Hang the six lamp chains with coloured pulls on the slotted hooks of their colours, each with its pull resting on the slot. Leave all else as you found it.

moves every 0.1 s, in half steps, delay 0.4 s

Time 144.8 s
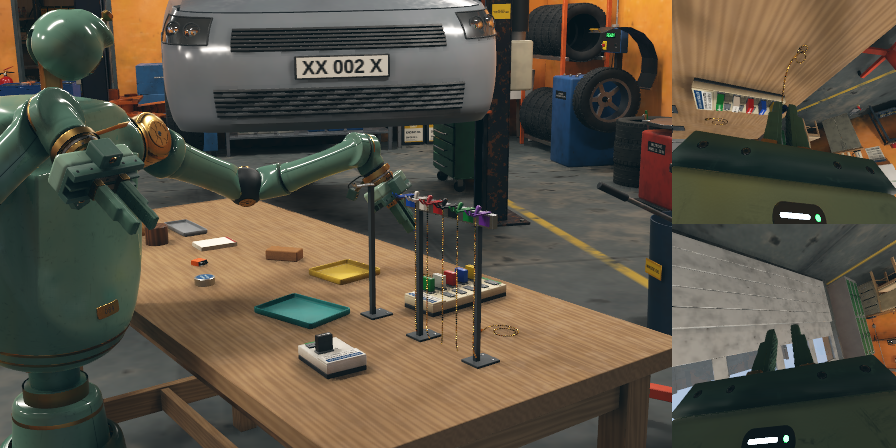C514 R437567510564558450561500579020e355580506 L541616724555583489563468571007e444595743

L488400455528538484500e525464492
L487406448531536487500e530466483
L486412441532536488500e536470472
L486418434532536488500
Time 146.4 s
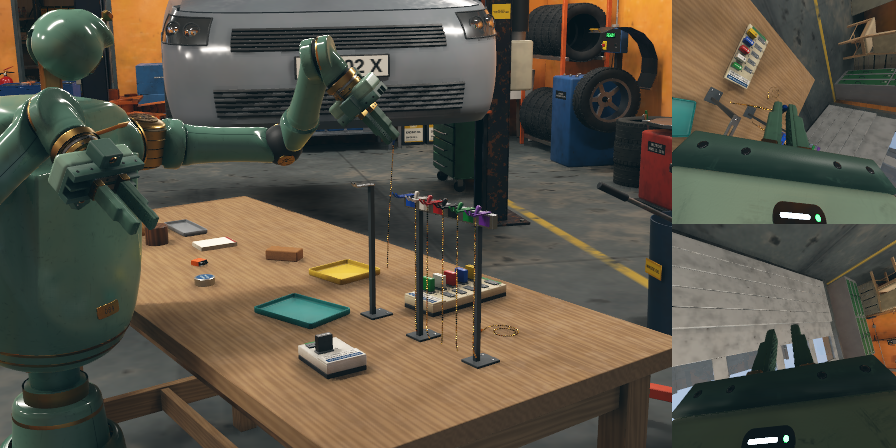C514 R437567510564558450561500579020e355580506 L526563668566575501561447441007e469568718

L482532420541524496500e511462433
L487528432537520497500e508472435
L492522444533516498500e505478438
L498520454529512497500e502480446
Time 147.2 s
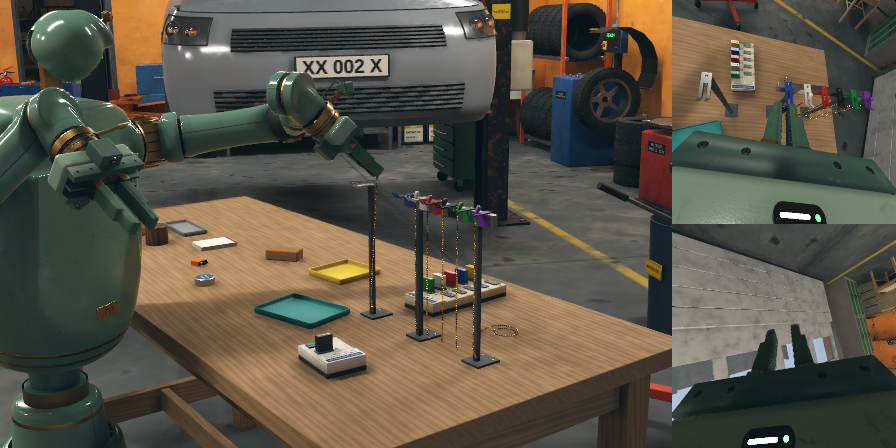C514 R437567510564558450561500579020e355580506 L519574636571567521536491407007e474553694

L503502500
hold
hold
hold
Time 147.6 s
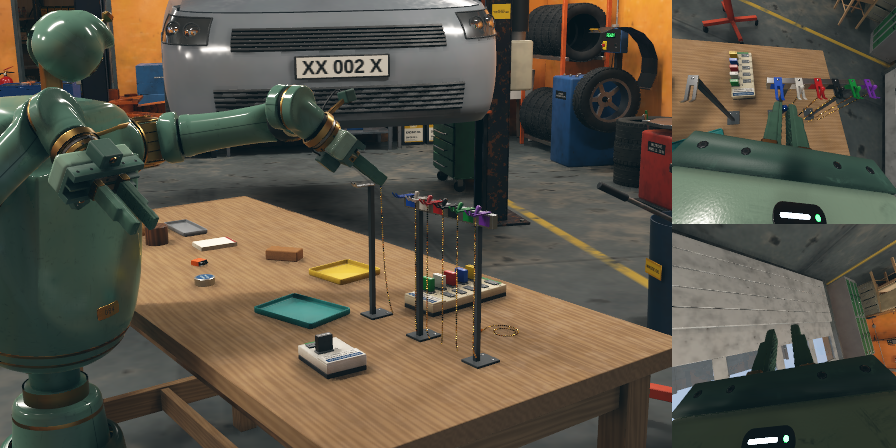C514 R437567510564558450561500579020e355580506 L520576632572564525533500405007e474553689

hold
hold
hold
hold
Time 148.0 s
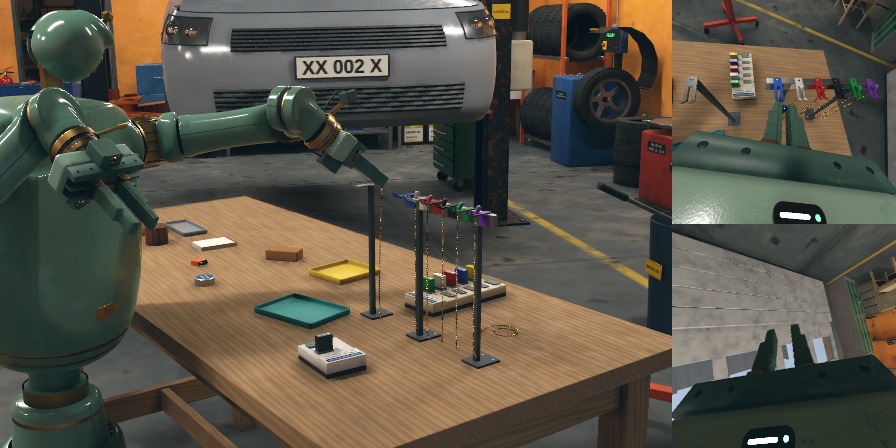C514 R437567510565558450561500579020e355580506 L520576632573564525532500405007e474553689

hold
hold
hold
hold
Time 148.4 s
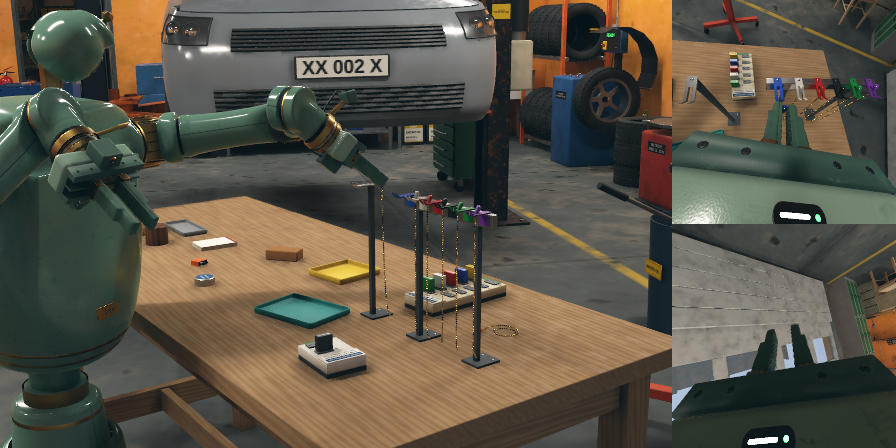C514 R437567510564558450561500579020e355581506 L520576632572564525532500405007e474553689

hold
hold
hold
hold
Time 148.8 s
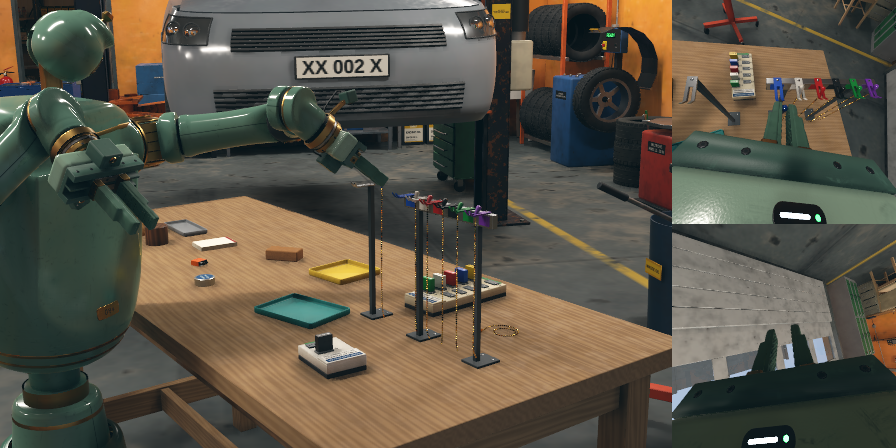C514 R437567510565558450561500579020e355580506 L520576632572564525533500405007e474553689

hold
hold
hold
hold
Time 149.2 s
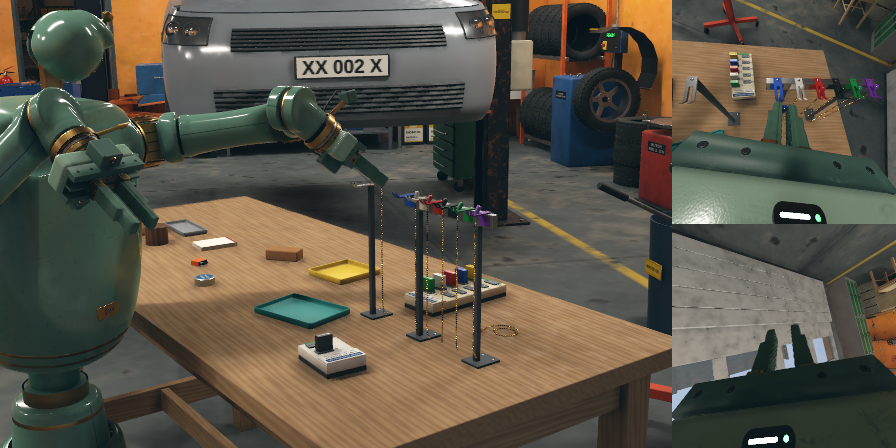C514 R437567510565558450561500579020e355580506 L520576632572564525533500405007e474553689

hold
hold
hold
hold
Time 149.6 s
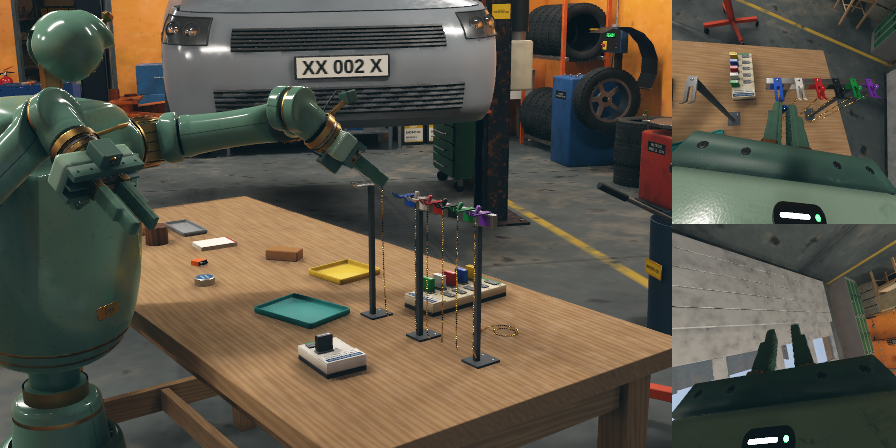C514 R437567510565558450561500579020e355580506 L520576632572564525533500405007e474553689

hold
hold
hold
hold
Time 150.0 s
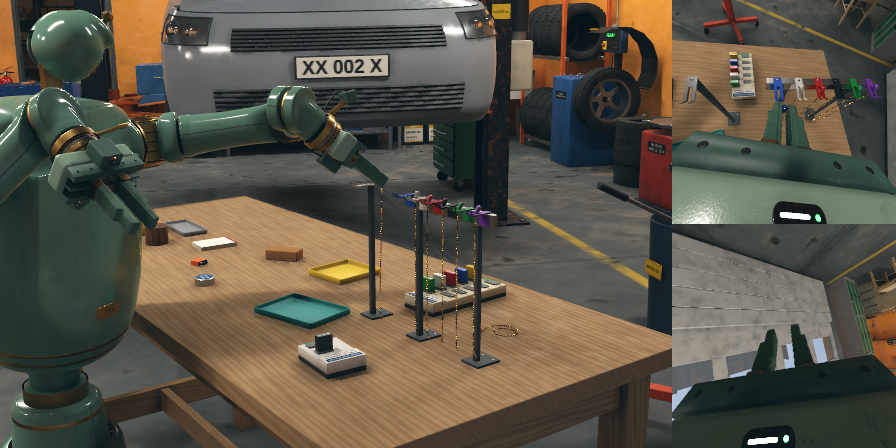C514 R437567510565558450561500579020e355580506 L520576632572564525533500405007e474553689

hold
hold
hold
hold
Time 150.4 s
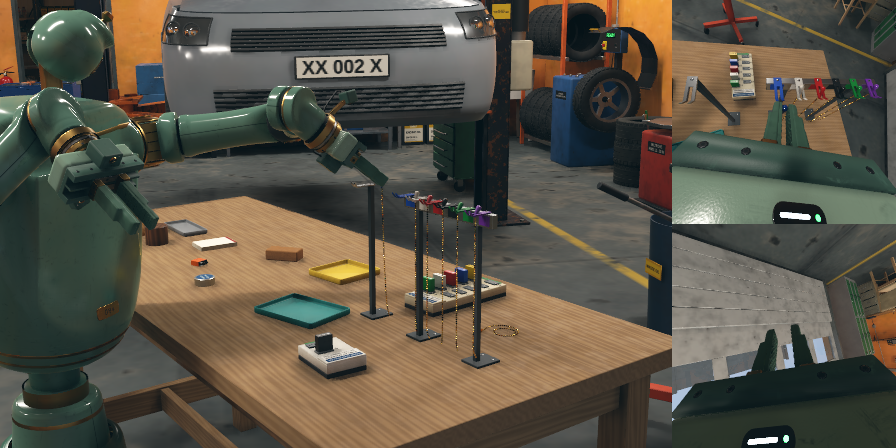C514 R437567510565558450561500579020e355580506 L520576632573564525532500405007e474553689

hold
hold
hold
hold
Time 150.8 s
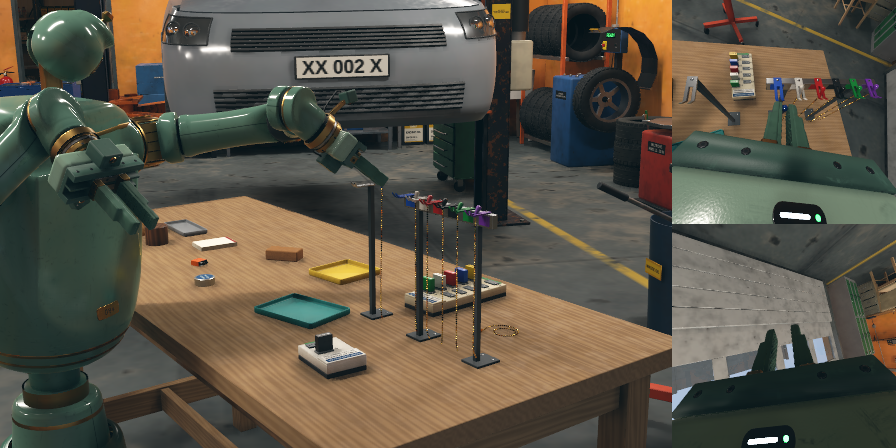C514 R437567510565558450561500579020e355580506 L520576632572564525532500405007e474553689

L500500500
L504500502
L508500506
L515500511
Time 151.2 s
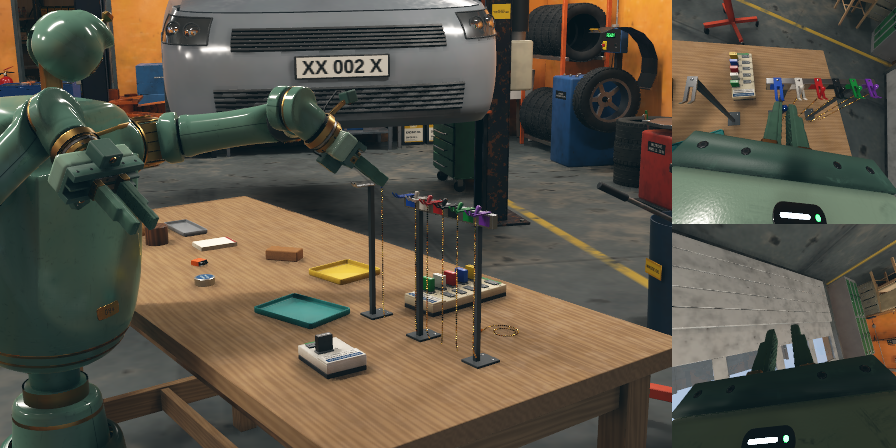C514 R437567510565558450561500579020e355580506 L520576632573564525532500405007e474553689

L520502514
L523502515
L523504515499500498500
L522504513
L519506513
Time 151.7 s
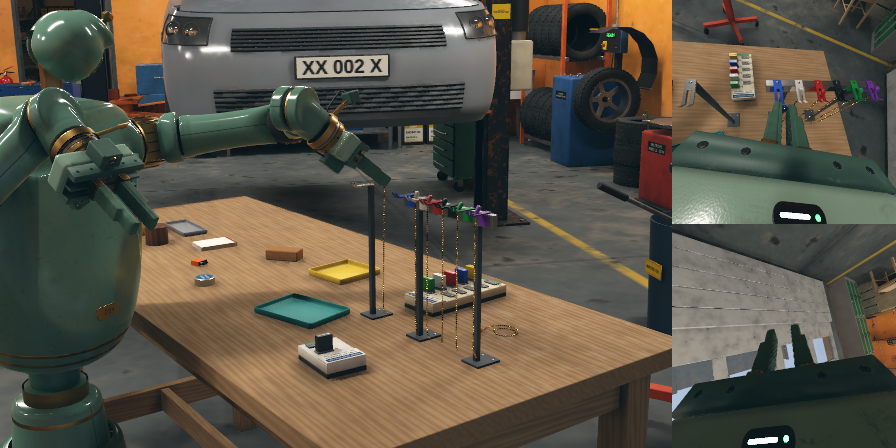C514 R437567510565558450561500579020e355580506 L523576634572564525533500405007e474555690

L515510511
L509512508
L507514505
L503516503
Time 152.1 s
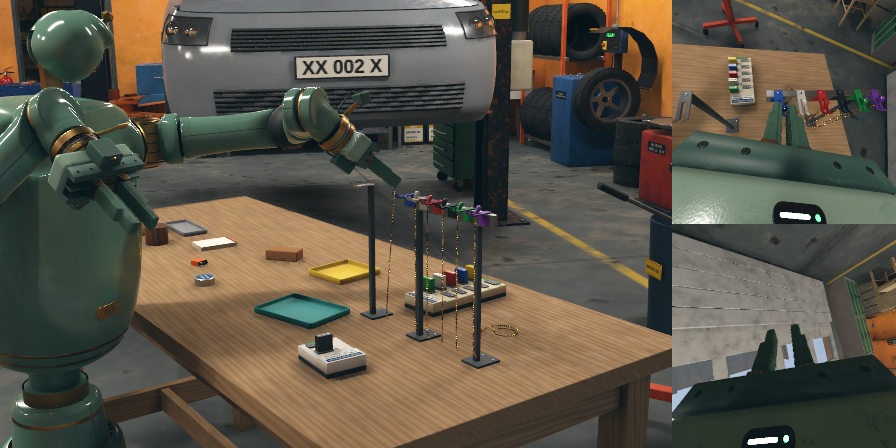C514 R437567510565558450561500579020e355580506 L528577637573564525533500405007e474557692

L501514502
L500508500
L498504501
L498500501500498500513
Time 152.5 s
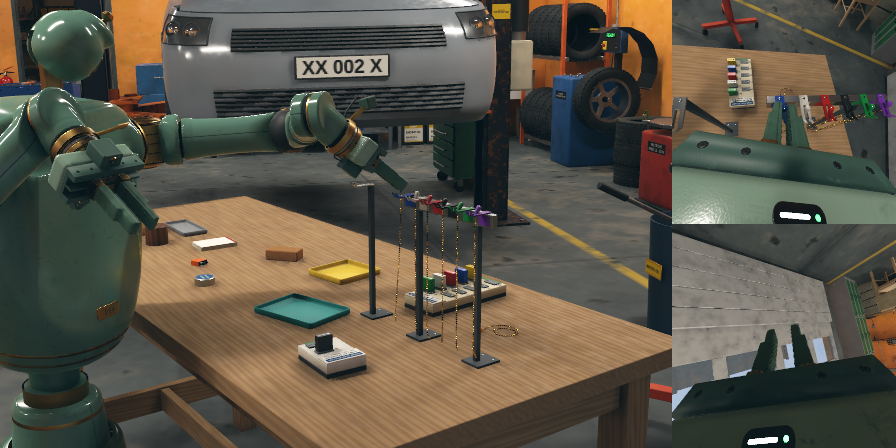C514 R437567510565558450561500579020e355580506 L530580638573564525533500405007e474560693

L498500501
hold
hold
hold
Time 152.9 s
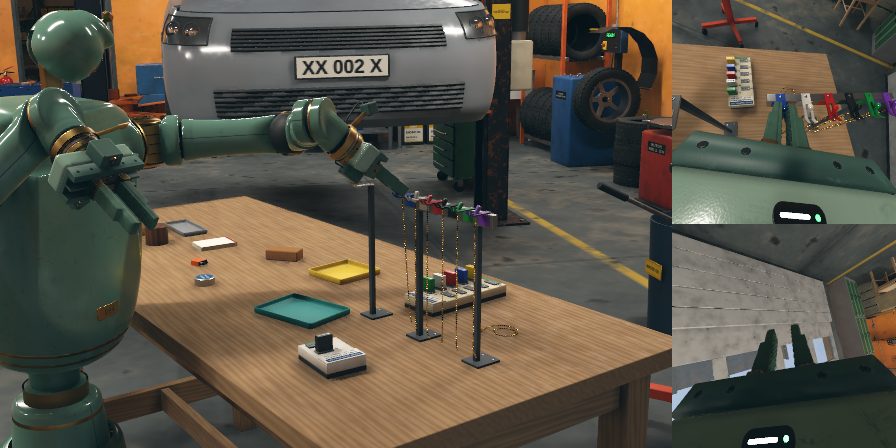C514 R437567510564558450561500579020e355580506 L530582638573564525533499405007e474560693

hold
hold
hold
hold
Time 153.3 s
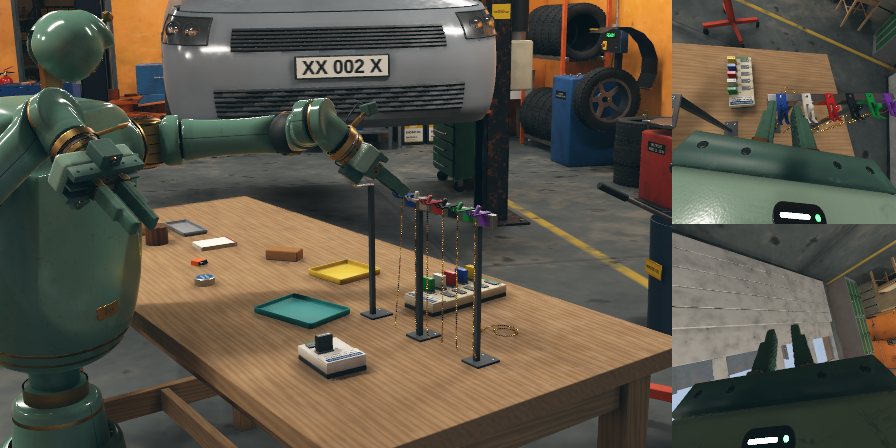C514 R437567510565558450561500579020e355581506 L530582638573564525533500406020e474560693

hold
hold
hold
hold
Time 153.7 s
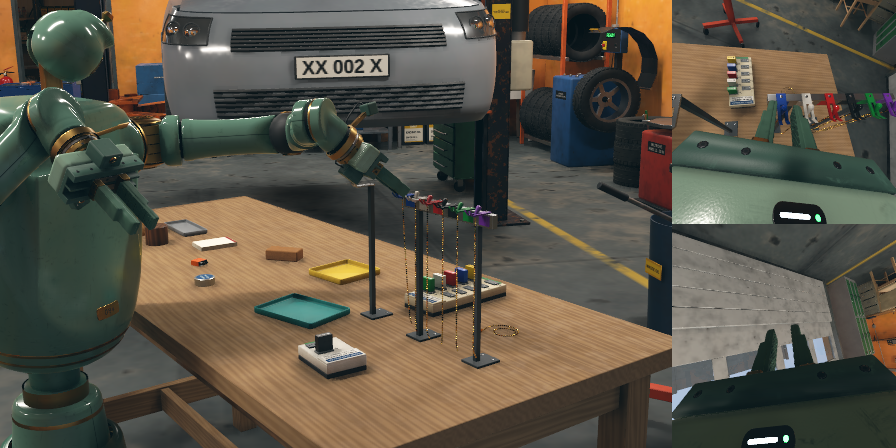C514 R437567510565558450561500579020e355580506 L530582638573564525533500406020e474560693

hold
hold
hold
hold
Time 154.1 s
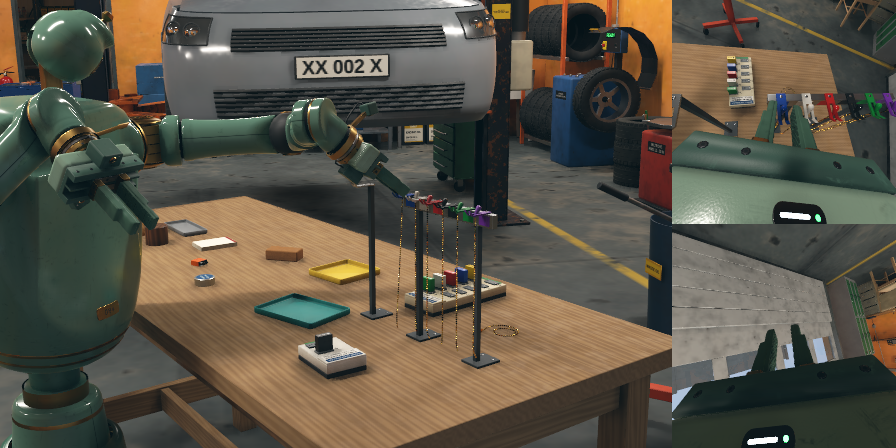C514 R437567510565558450561500579020e355581506 L530582638573564525533500406020e474560693

hold
hold
hold
hold
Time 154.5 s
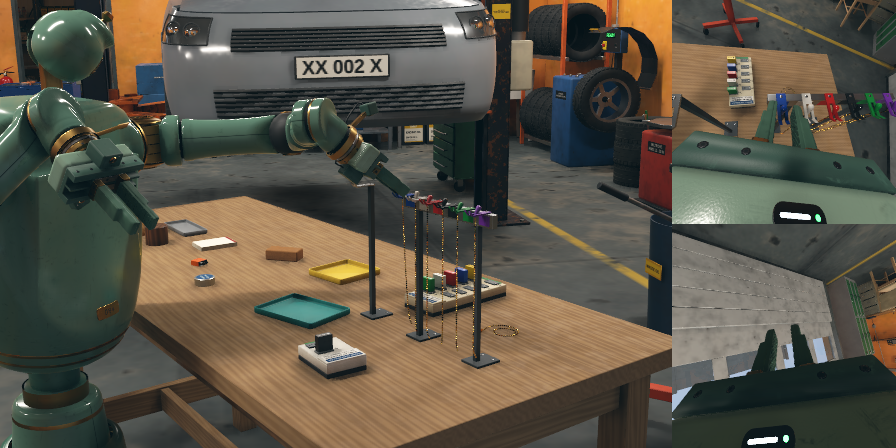C514 R437567510565558450561500579020e355580506 L530582638573564525533500406020e474560693

L497494500
L494486500500502500511
L486478499498502501500
L476472499497500503526
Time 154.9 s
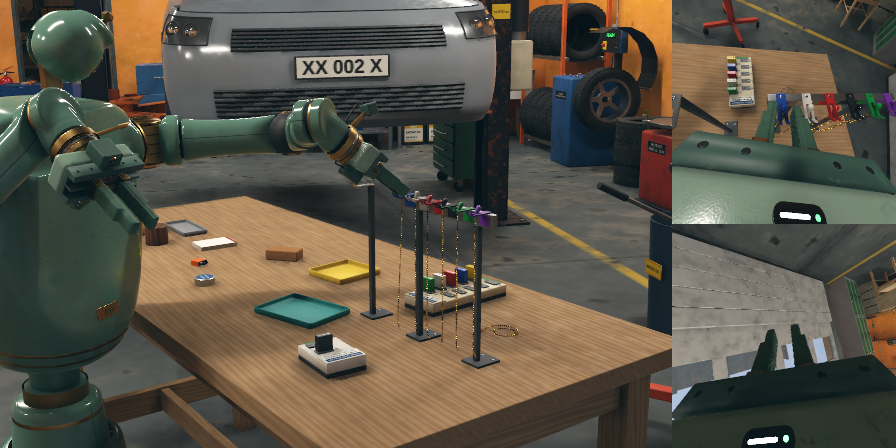C514 R437567510565558450561500579020e355580506 L530582638573564525533500406020e474560693

L463468500495500504500
L449466501494502505517
L432466503495502507500
L421470506495500507500e487428522
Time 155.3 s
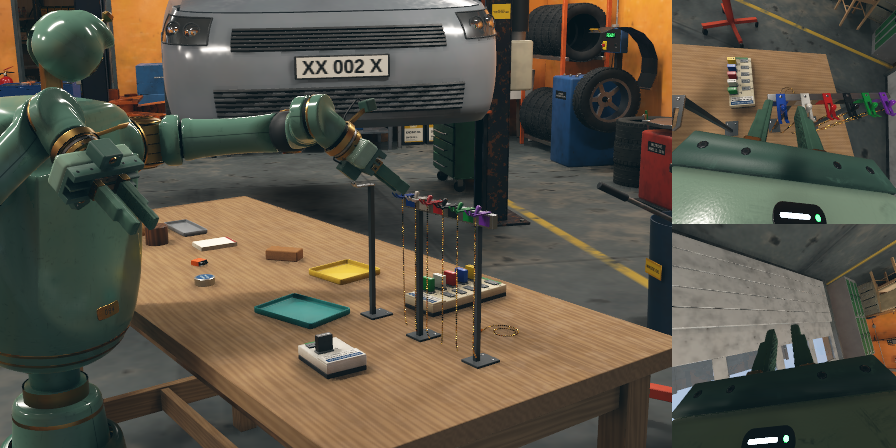C514 R437567510564558450561500579020e355581506 L528579638572565524532499405045e474558693

L417474507e481422518
L419476506e478420514
L429480505501498502500e475424508
L443484507503498503503
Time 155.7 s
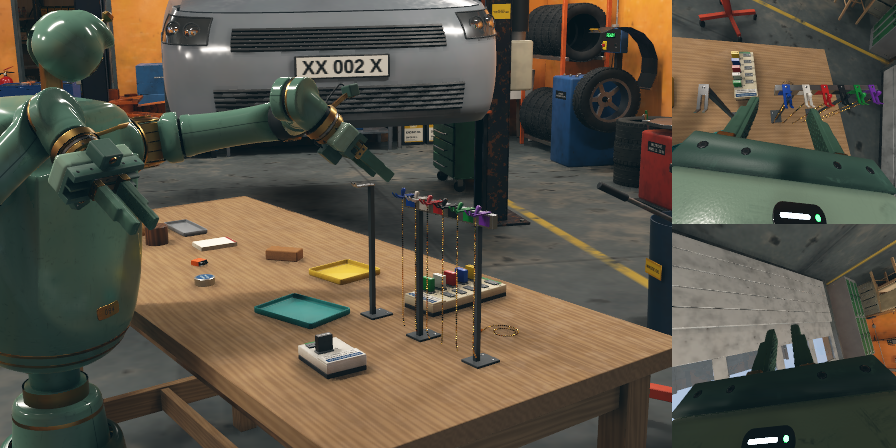C514 R437567510565558450561500579020e355580506 L516572638571568521531497405067e473547697

L460488505
L474492504501498502500
L487496503
hold
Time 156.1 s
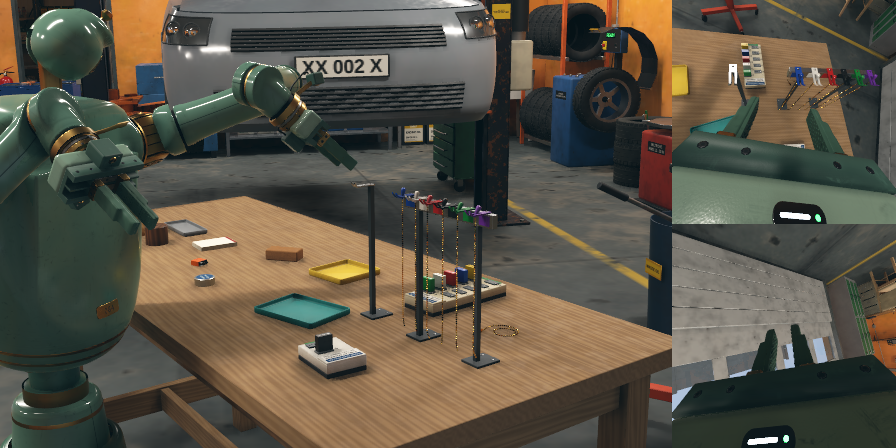C514 R437567510565558450561500579020e355580506 L501568639570568520532496405067e468533699

hold
hold
hold
hold
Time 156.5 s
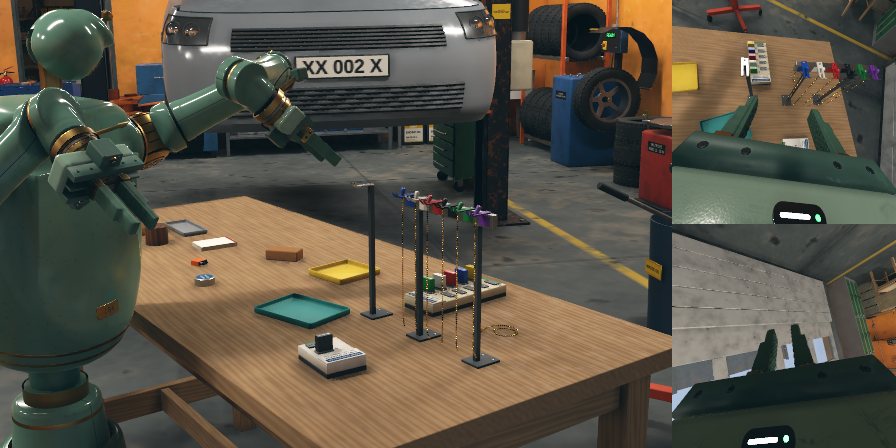C514 R437567510565558450561500579020e355580506 L496566639570569521532497405070e467529699

hold
hold
hold
hold
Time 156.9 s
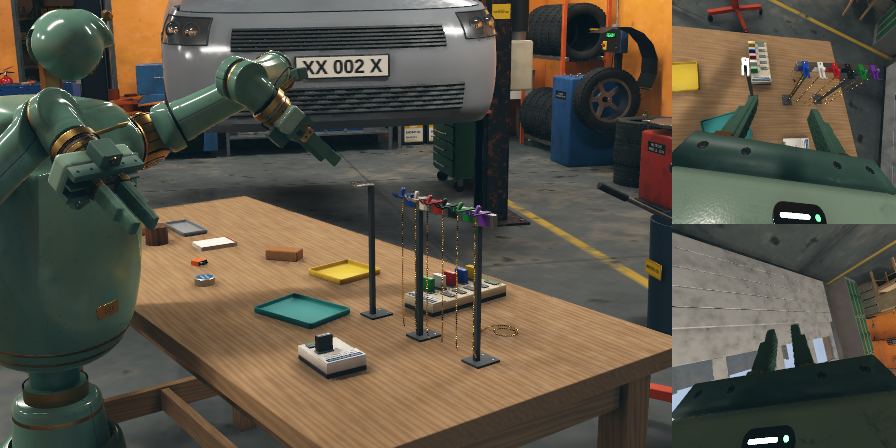C514 R437567510565558450561500579020e355580506 L496566639569569521532497405070e467529699

hold
hold
hold
hold
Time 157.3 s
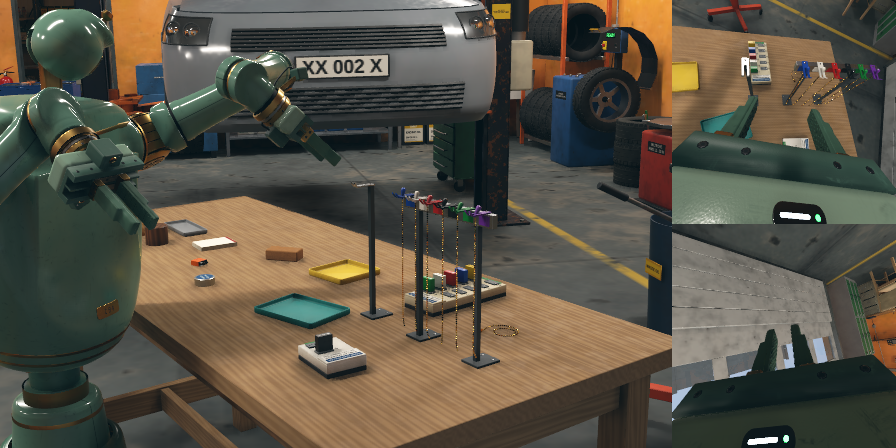C514 R437567510565558450561500579020e355580506 L496566639569569521533497405070e467529699

done
